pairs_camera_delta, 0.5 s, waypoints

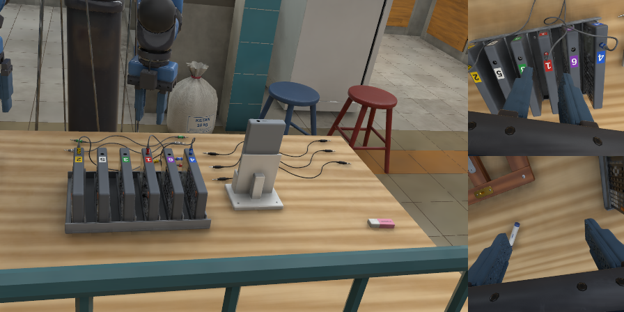R -475 -101 949, -14 86 48, 98 8 16, 94. L -183 -90 1119, -14 86 48, 98 18 -3, 34. Camera 685, 14 -86 -48

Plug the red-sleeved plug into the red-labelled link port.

done
